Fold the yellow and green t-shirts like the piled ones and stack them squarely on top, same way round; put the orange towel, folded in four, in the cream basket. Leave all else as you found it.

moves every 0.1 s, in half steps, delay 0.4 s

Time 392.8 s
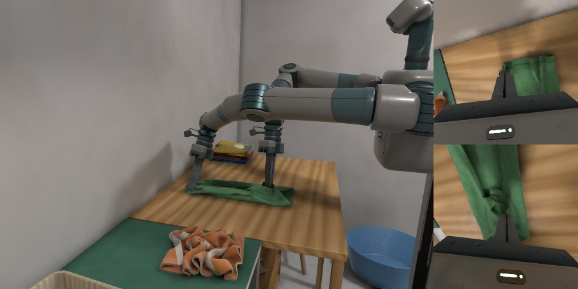C515 R553620548493597477560523577003e588517633 L477625550474594478529529591002e533532493

R502496500500502502525 L504490504502500500524
R504492504 L505482510506502498500
R507490513502500500500 L507478519510502499500
R508490521504500498500 L508480523512502497500
R510492525506500498500 L512486527514502495500
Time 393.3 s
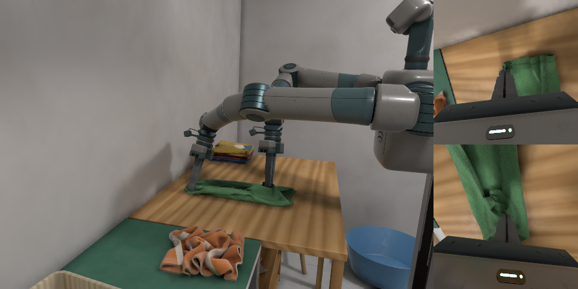C515 R553620548493597477560523577003e588517633 L477625549474594478529529591002e533532492

R510494527506500498500 L512490527514502495500
R508494521 L509494519512500497500
hold
hold
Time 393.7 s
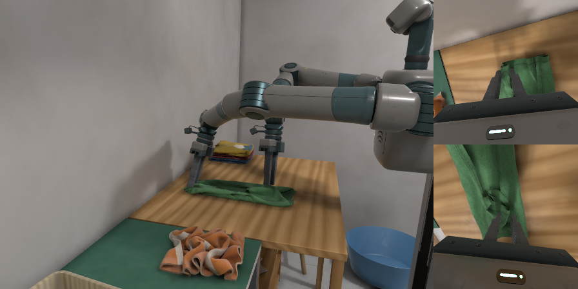C515 R553619549493597478560522577028e589516634 L478622552474595482530525592026e532530491

L502496498
hold
hold
hold
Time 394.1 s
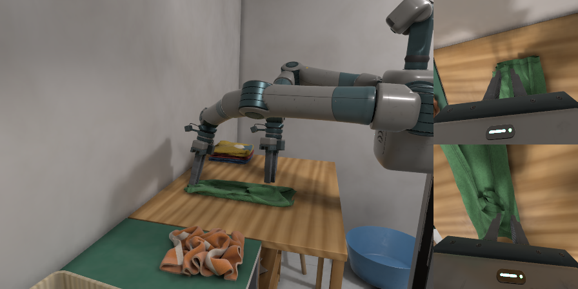C515 R554619553493598480560520577028e591515636 L479622556476596489531519593026e532530490

hold
R506492502502504500522 L507484490504498498524
R511482509502506498500 L513466481508494495500
R519470515504512496500 L523440468515490491500
R525460520504516494500e521468514 L531422458519486489500
